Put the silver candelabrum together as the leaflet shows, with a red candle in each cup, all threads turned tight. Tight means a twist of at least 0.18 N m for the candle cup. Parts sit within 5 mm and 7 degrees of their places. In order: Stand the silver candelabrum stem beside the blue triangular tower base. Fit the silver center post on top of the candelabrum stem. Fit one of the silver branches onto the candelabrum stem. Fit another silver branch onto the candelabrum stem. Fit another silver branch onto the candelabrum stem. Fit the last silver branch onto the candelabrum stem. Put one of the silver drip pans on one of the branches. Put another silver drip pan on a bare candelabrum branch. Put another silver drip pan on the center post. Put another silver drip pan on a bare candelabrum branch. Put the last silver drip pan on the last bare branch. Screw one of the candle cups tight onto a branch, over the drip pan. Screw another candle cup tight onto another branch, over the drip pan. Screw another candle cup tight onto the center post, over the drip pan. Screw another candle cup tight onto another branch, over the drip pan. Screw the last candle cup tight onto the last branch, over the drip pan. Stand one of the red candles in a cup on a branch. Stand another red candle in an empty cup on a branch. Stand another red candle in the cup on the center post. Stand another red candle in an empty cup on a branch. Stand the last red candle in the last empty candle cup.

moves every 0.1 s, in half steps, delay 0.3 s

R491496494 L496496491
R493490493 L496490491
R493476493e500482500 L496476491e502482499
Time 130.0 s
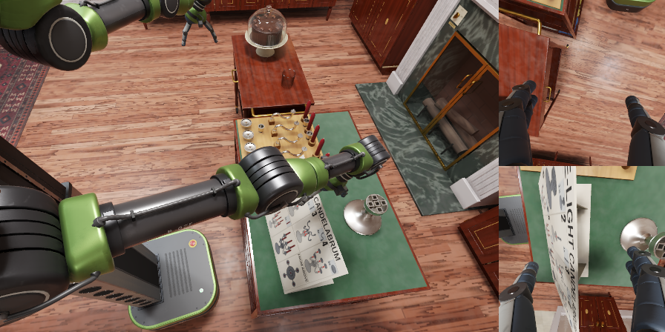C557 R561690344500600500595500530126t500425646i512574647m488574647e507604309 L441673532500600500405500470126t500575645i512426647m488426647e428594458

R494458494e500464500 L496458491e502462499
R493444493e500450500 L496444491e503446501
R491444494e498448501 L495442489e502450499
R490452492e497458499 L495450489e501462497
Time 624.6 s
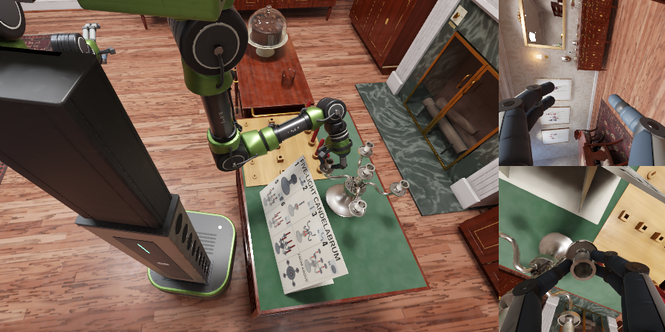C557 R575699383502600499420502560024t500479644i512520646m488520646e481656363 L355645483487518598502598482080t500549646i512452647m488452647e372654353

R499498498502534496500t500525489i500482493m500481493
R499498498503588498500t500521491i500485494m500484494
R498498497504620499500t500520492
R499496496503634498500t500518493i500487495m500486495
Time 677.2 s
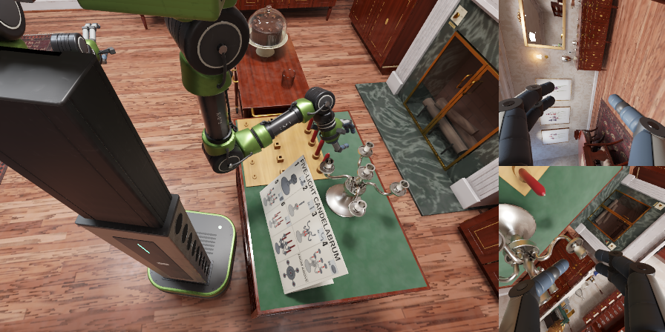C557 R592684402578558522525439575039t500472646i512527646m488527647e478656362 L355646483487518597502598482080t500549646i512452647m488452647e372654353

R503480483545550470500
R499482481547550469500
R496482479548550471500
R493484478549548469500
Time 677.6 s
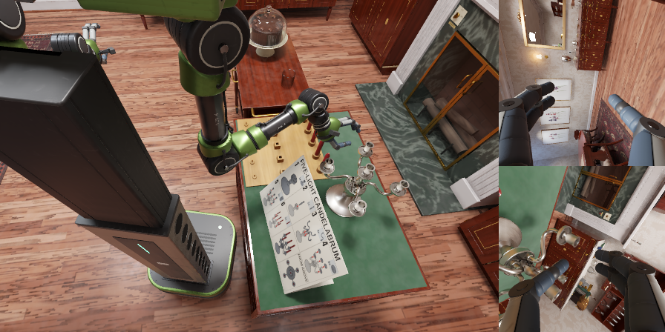C557 R594680401591540509531418548039t500472646i512527646m488527647e475656360 L355646483487518597502598482080t500549646i512452647m488452647e372654353

R490486478549546469500
R487488477551544468500
R484490477553542467500
R482492481555540468500
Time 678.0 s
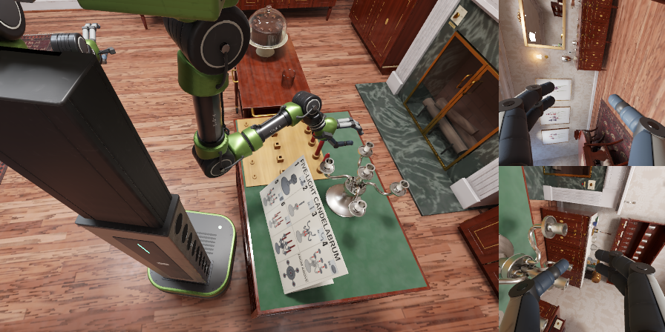C557 R594677398597524491525404515039t500472646i512527646m488527647e472656358 L355646483487518597502598482080t500549646i512452647m488452647e372654353

R480492484555538468500
R479496487558534468500
R477500491560530467500
R477504498563526468500
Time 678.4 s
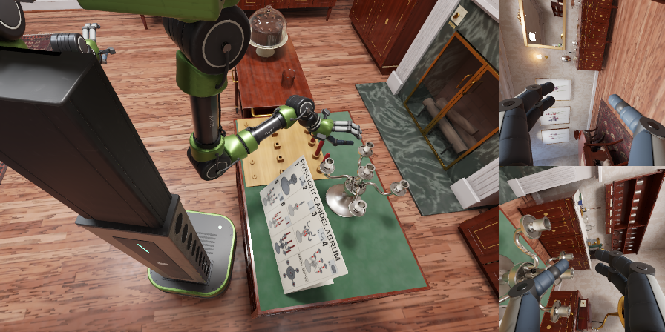C557 R591675394595511473506402482039t500472646i512527646m488527647e469655356 L355646483487518597502598482080t500549646i512452647m488452647e372654353

R476508504564520469500
R476514511566516473500
R474518519570510475500
R474524529570506479500
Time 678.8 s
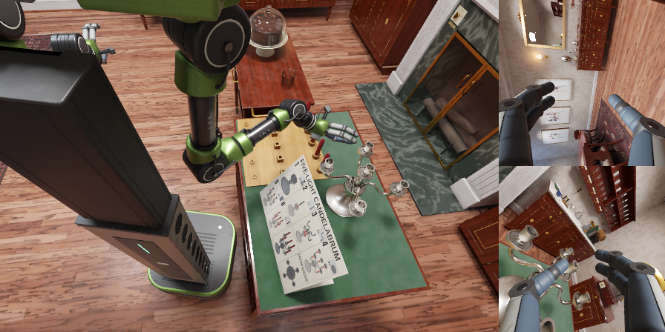C557 R588675393591506459483415450039t500472646i512527646m488527647e466655353 L355646483487518597502598482080t500549646i512452647m488452647e372654353

R473530535574500484500
R471534543573496490500
R468538550573490494500
R466542557570488501500
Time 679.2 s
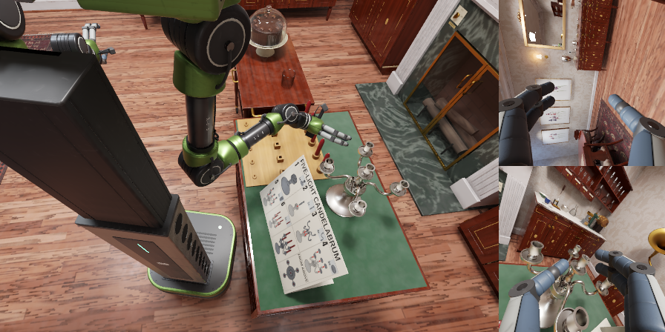C557 R584678396589511456469443424039t500472646i512527646m488527647e464654350 L355646483487518597502598482080t500549646i512452647m488452647e372654353

R464542558565484504500
R467538551553486508500
R473530539540486509500
R483518526526492507500
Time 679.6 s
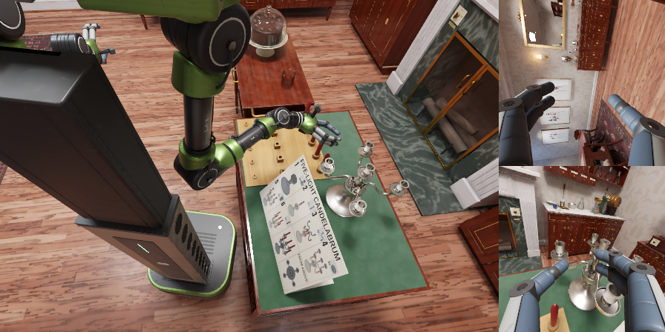C557 R579685405591524468472480406039t500472646i512527646m488527647e462653346 L355646483487518597502598482080t500549646i512452647m488452647e372654353

hold
R495504503506498501500
hold
R499500498
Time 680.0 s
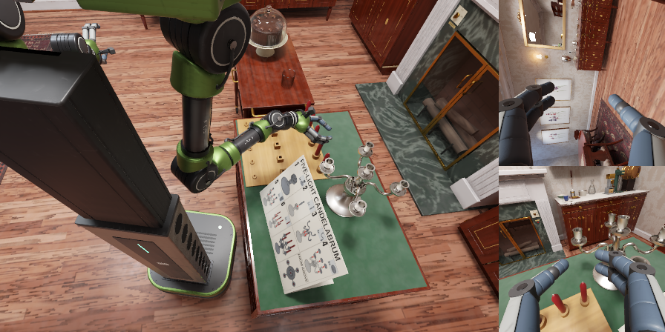C557 R575690412592534480479500402039t500472646i512527646m488527647e461653344 L355646483487518598502598482080t500549646i512452647m488452647e372654353

hold
R501502497 L499502498
R501510497e500512500 L499510498e500512500
R502526499e500526500 L499526498e500526500
R500542500e501542502 L499542498e500542500
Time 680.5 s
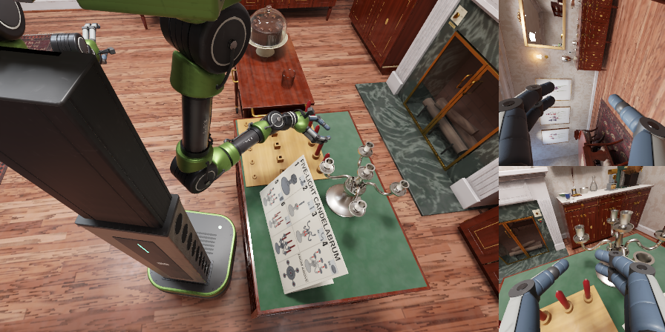C557 R574690412592535481480501402039t500472646i512527646m488527647e461653344 L355646483487518598502598482080t500549646i512452647m488452647e372654353

R500556500e501550502 L500556500e501550497
R499564498e503554501 L502564499e501552494
R499562498e501554502 L501562497e499554496
R499556498e500554500 L501556497e501554497
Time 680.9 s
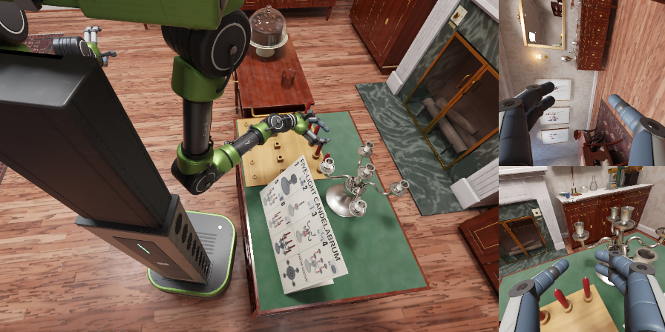C557 R574695412592535481480501402039t500472646i512527646m488527647e461658345 L354650483487518598502598482080t500549646i512452647m488452647e372659353

R499554498e500554500 L499554498e500554500
R499554498e500554500 L499552498e500554500
R499554498e500554500 L499552498e500554500
R500552500e500554500 L499552498e500554500
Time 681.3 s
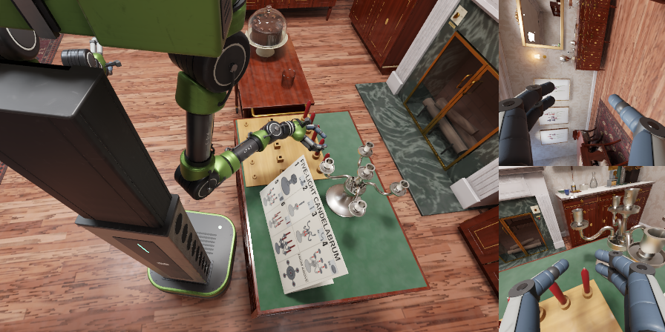C557 R574705412592534481480501402039t500472646i512527646m488527647e461667345 L355661483487518597502598482080t500549646i512452647m488452647e372668353

R500550500e500554500 L499552498e500554500
R500550500e500554500 L499552498e500554500
R499550498e500554500 L501550497e499554503
R501554497e500554500 L501552497e500554500
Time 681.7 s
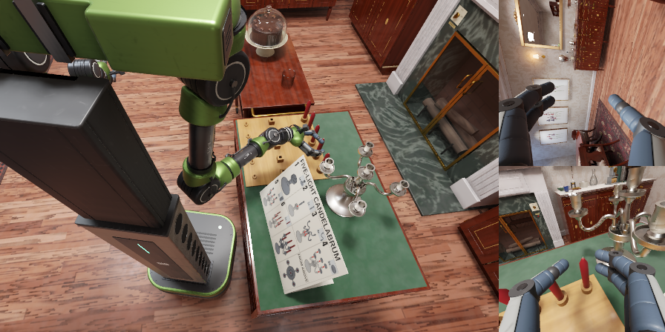C557 R574714412592534481480501402039t500472646i512527646m488527647e461676345 L355670483487518598502598482080t500549646i512452647m488452647e372677353

R501552497e500554500 L502550499e499554503
R499542498e499554498 L500542500e499556506
R499526498e499540498 L499526498e500544507
L499512498
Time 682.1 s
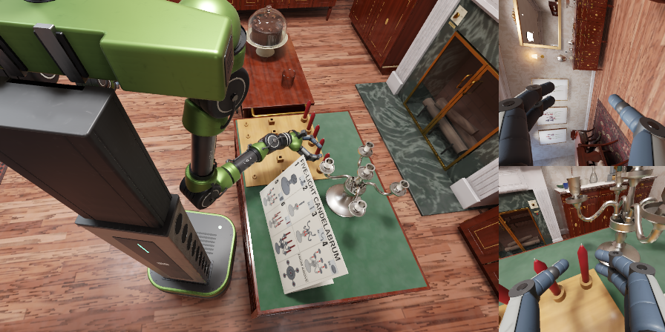C557 R574723412592534481480501402039t500472646i512527646m488527647e461685345 L355678483487518598502598482080t500549646i512452647m488452647e372686353

hold
hold
hold
R512506497498500501500
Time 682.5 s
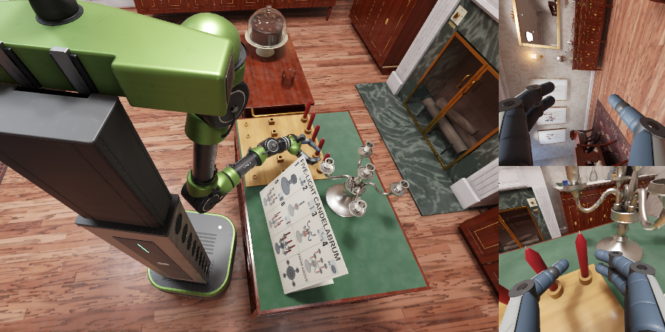C557 R574727412592534481480501402039t500472646i512527646m488527647e461690344 L355683483487518598502598482080t500549646i512452647m488452647e372691354

R526512495497502499500
R539516491
R547518491
R543516488
R533512492t500505500i500497501m500494500
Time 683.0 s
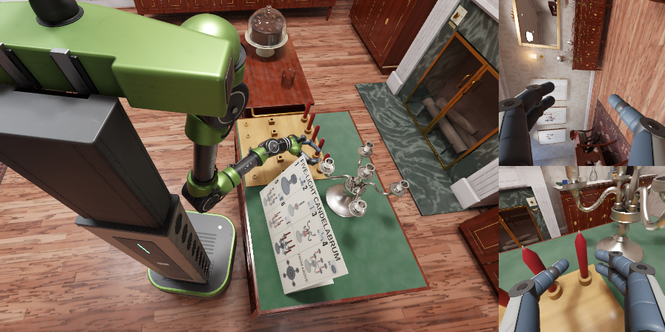C557 R577728412592534480479500402039t500472646i512527646m488527647e462691347 L355683483487518598502598482080t500549646i512452647m488452647e372691354

R520508494i500496501
R511504495t500506499i500495500m500494499
Rt500506500i500494500m500494500
R503500498t500505500i500494500m500494500
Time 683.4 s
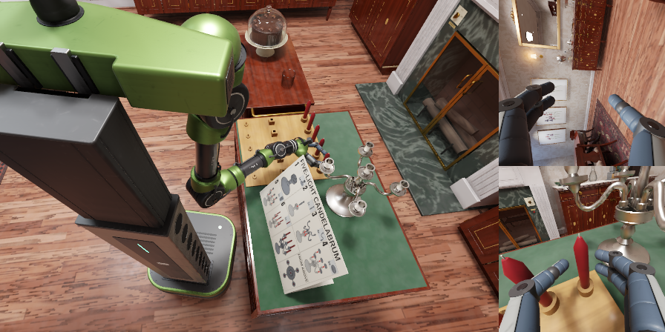C557 R583731410592534480479500402034t500474646i512526647m488525647e464692351 L355683483487518597502598482080t500549646i512452647m488452647e372691354

Rt500504500i500495500m500495500
Rt500505500i500494500m500494500
Rt500505500i500494500m500494500
Rt500499500i500494500m500499500
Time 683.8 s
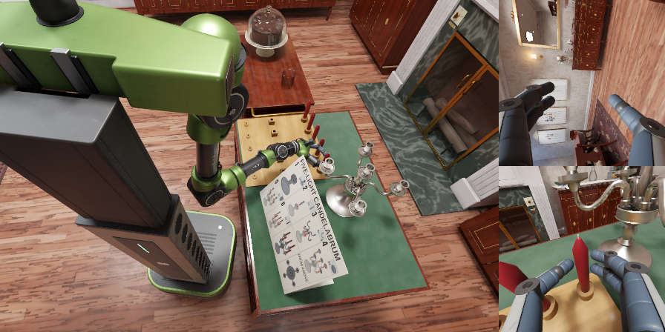C557 R584731410592534480479500402021t500481646i512520647m488518647e464692351 L355683483487518598502598482080t500549646i512452647m488452647e372691354

Rt500502499i500499499m500497498
Rt500509497i500495498m500492497
Rt500516494i500491496m500488496
Rt500519492i500488495m500485495
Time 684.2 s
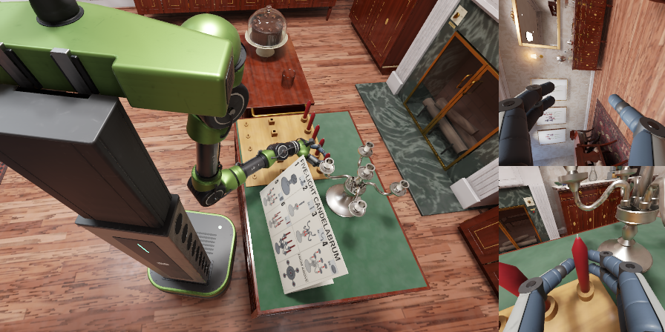C557 R584731410592534480479500402017t500481646i512515647m488516648e464692351 L355683483487518598502598482080t500549646i512452647m488452647e372691354

Ri500487495m500485494
hold
R499490498
R499472498
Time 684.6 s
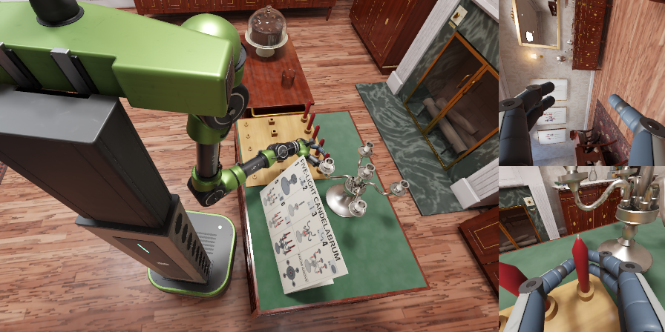C557 R584731410592534480479500402014t500484645i512514646m488515647e464692351 L355683483487518598502598482080t500549646i512452647m488452647e372691354

R499446498
R500420500
R500398500
R500380500
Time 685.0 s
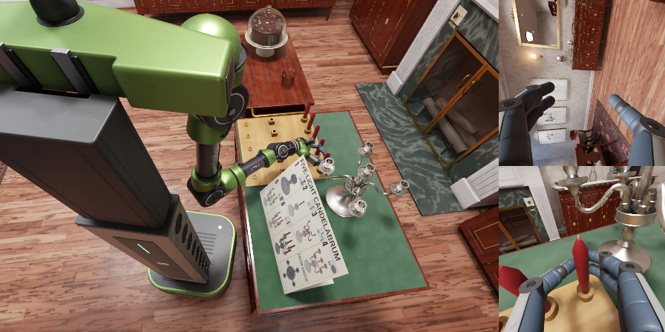C557 R584728410592534480479500402014t500484645i512514646m488515647e464692351 L355683483487518598502598482080t500549646i512452647m488452647e372691354

R507372493498500501500
R519370482
R537380466499500503500
R558394450
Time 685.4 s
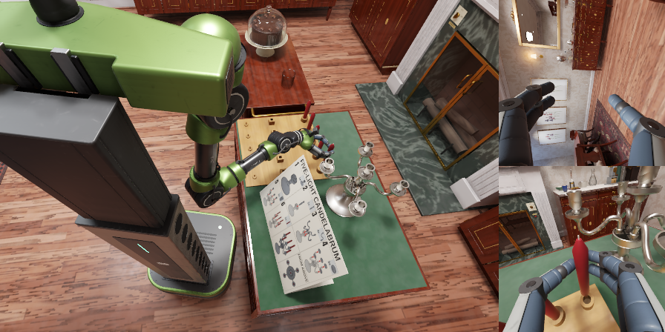C557 R585710410592534480479500402014t500484645i512514646m488515647e463691350 L355683483487518598502598482080t500549646i512452647m488452647e372691354

R572408435
R583420426
R589428421498500501500
R593432419
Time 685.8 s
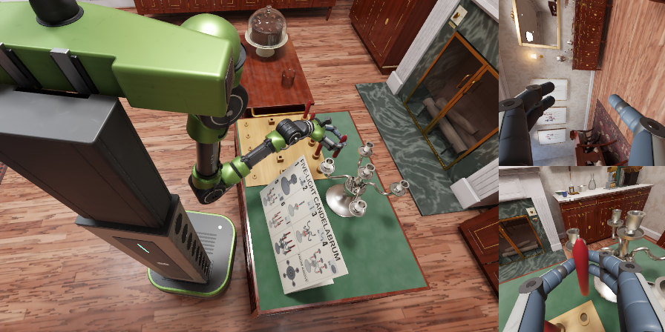C557 R593692403591536480478499402014t500484645i512514646m488515647e466693355 L355683483487518598502598482080t500549646i512452647m488452647e372691354

R594436418
R593440416
R592442415498500501500
R594444413
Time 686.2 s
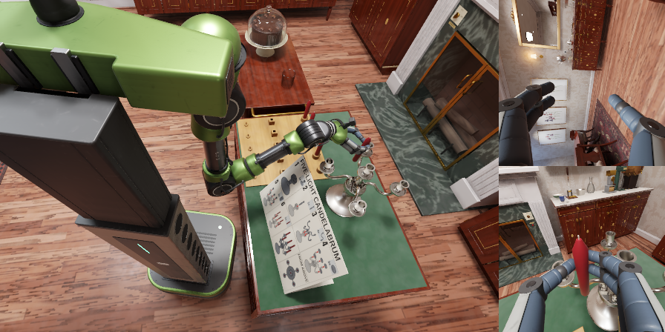C557 R608680390591536480479498402014t500484645i512514646m488515647e478694362 L355683483487518598502598482080t500549646i512452647m488452647e372691354

R592444415
R590450418
R582458424499500503500
R573468432
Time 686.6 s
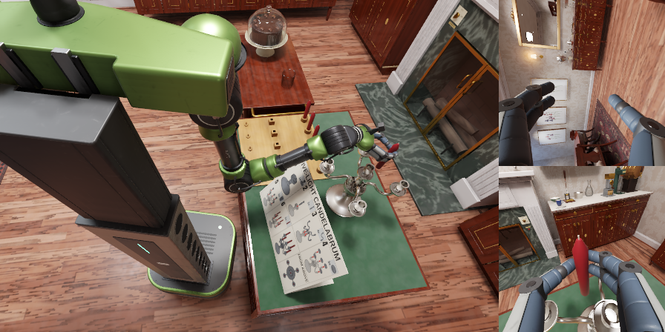C557 R624671376591537479479498402014t500484645i512514646m488515647e495692364 L355683483487518598502598482080t500549646i512452647m488452647e372691354

R555484446
R535504462
R517514479
hold
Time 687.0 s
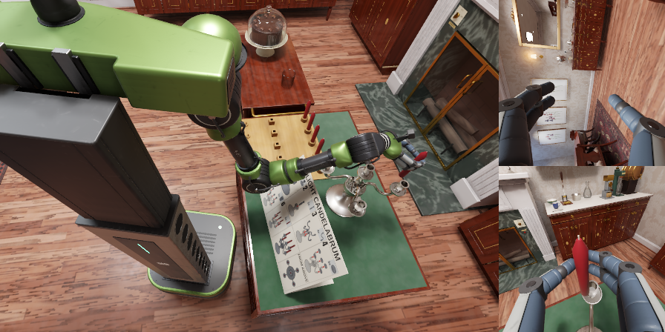C557 R637666365590538479479497402014t500484645i512514646m488515647e509689362 L355683483487518598502598482080t500549646i512452647m488452647e372691354

hold
R497500499
hold
hold
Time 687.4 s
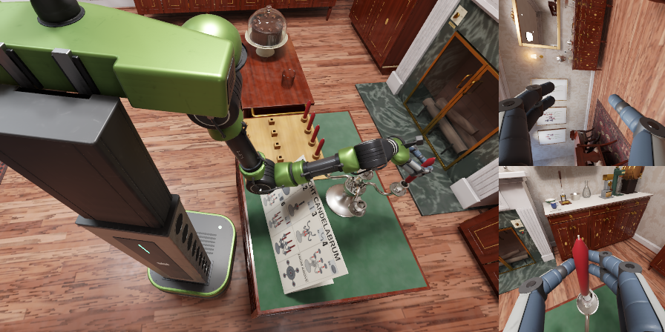C557 R640668363590538479479497402014t500484645i512514646m488515647e510688361 L355683483487518598502598482080t500549646i512452647m488452647e372691354

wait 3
R497496499
hold
hold
R494500494
R493506490503500501500
R492508488
R493510490
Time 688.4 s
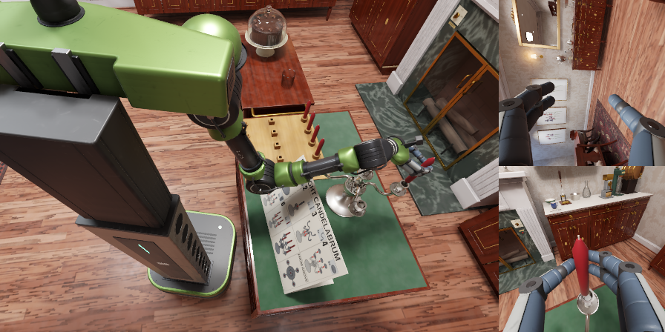C557 R639668363590538479479497402014t500484645i512514646m488515647e510688361 L355683483487518598502598482080t500549646i512452647m488452647e372691354

R496508493503500501500
R497508495
R496508498
R497510499
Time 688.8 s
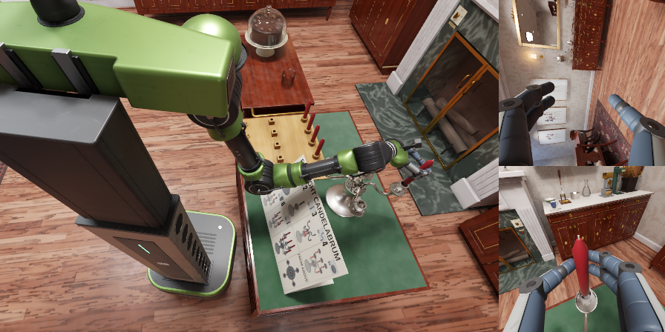C557 R639670361590538480479498402014t500484645i512514646m488515647e509689360 L355683483487518598502598482080t500549646i512452647m488452647e372691354

R497510499
R497510499
hold
hold
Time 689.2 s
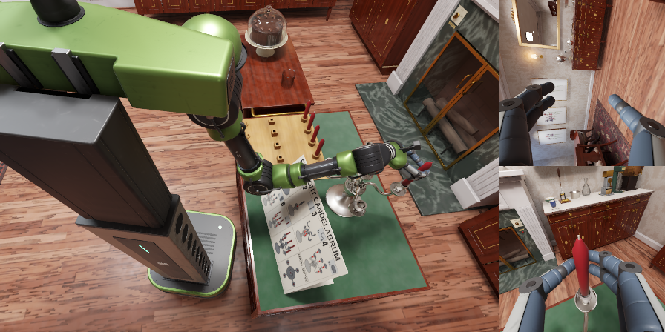C557 R639672361590539480479499402014t500484645i512514646m488515647e508689360 L355683483487518598502598482080t500549646i512452647m488452647e372691354

hold
hold
R497506499
R496514498
R496520498
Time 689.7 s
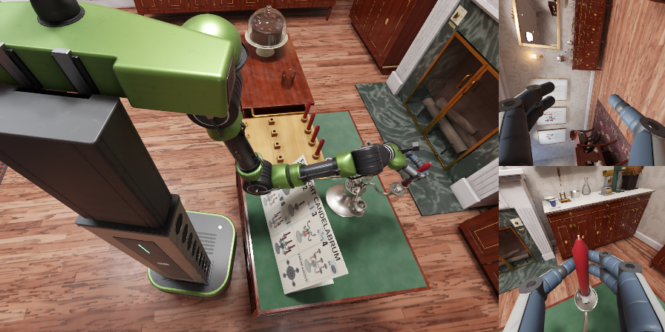C557 R639673361590539480479499402014t500484645i512514646m488515647e508689360 L355683483487518598502598482080t500549646i512452647m488452647e372691354

R496522498
R497518499
R497514499t500513495i500490496m500488496
R497508499t500504499i500497499m500496499
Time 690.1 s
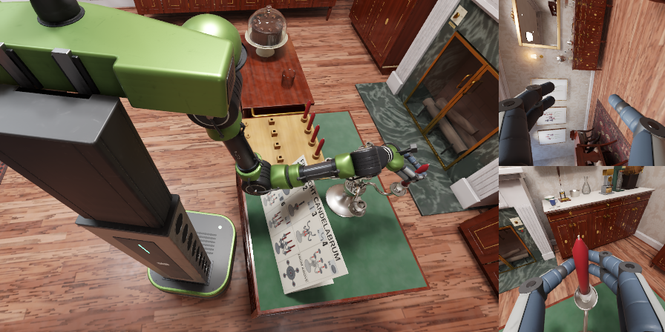C557 R638676361590539480479499402014t500484645i512514646m488515647e506689360 L355683483487518598502598482080t500549646i512452647m488452647e372691354

Rt500499500i500501500m500501500
Rt500498500i500502500m500502500
Rt500497500i500503500m500503500
Rt500496500i500504500m500504500
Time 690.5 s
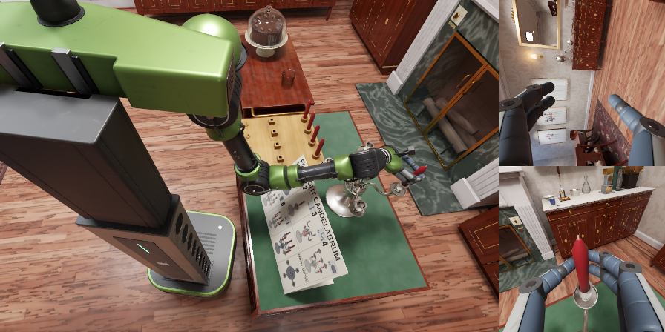C557 R638678361590539480479499402016t500483646i512515647m488516647e505690361 L355683483487518598502598482080t500549646i512452647m488452647e372691354

Rt500493500i500507500m500507500
Rt500495500m500506499
hold
Ri500502500
hold
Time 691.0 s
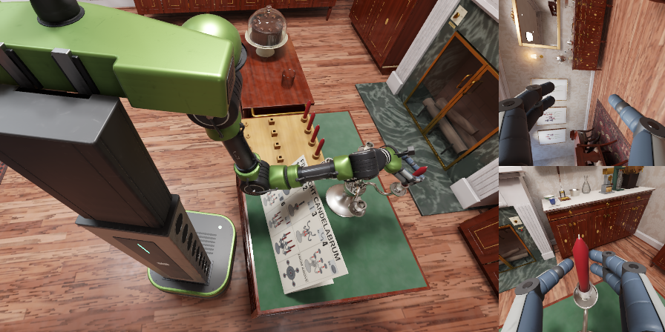C557 R638678361590539480479499402028t500477646i512521647m488522647e505690361 L355683483487518598502598482080t500549646i512452647m488452647e372691354

hold
R476488504
R453482512t500497500i500503500m500503500
R426482533500498500500
R408486554500496500500
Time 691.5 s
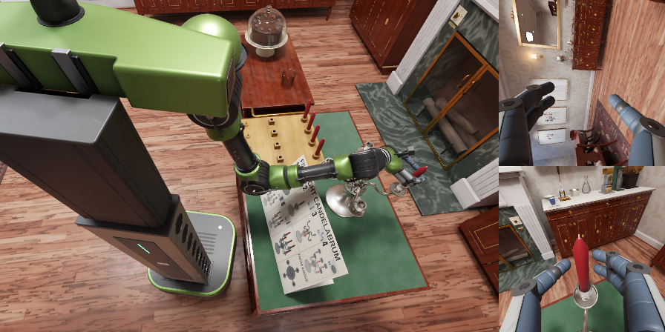C557 R638678361590539480479499402032t500475646i512524647m488524646e505690361 L355683483487518598502598482080t500549646i512452647m488452647e372691354

R398496575501496502500
R396504589501494504500i500501500
R397512598501494504500
R396516600501494504500
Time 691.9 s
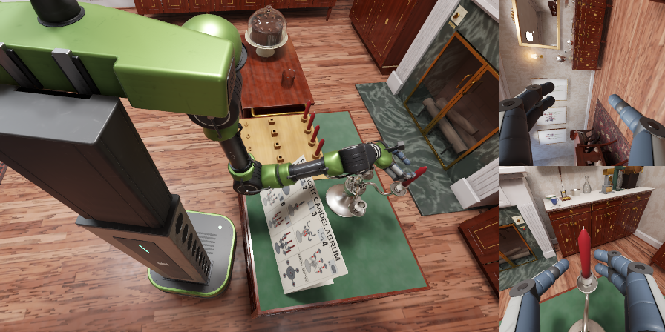C557 R627676367590539481480499402038t500472646i512526647m488527646e494692362 L355683483487518597502598482080t500549646i512452647m488452647e372691354

R397520602502494503500
R397520602502492503500
R399526601502492503500
R402534602502492506500
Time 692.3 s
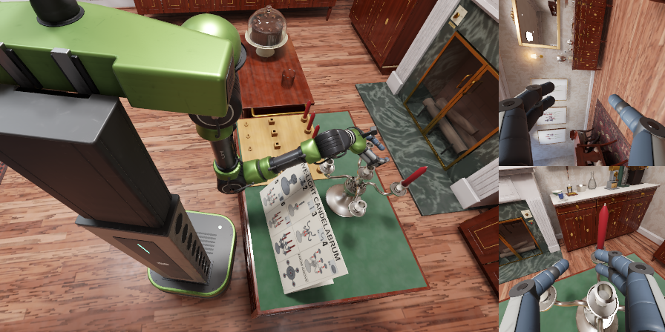C557 R610678384590541484483499401038t500472646i512527647m488527646e479694363 L355683483487518597502598482080t500549646i512452647m488452647e372691354

R405544599502492506500
R407554595502492506500
R411568590501492504500
R417582584501492504500
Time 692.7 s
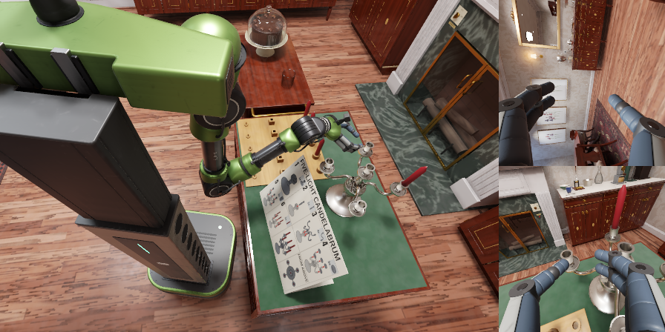C557 R593683401589544488487499401038t500472646i512527647m488527646e468693357 L355683483487518597502598482080t500549646i512452647m488452647e372691354

R427596575502492503500
R436608567503492505500
R445616558502492506500
R455618552502492506500
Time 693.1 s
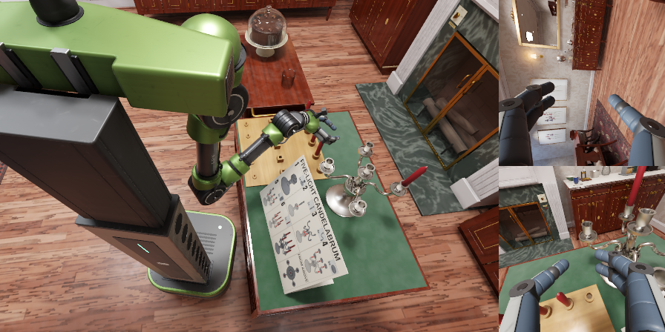C557 R579694416588546491491499400038t500472646i512527647m488527646e464692350 L355683483487518597502598482080t500549646i512452647m488452647e372691354

R471608543
R487596535502494503500
R507570522
R521548510
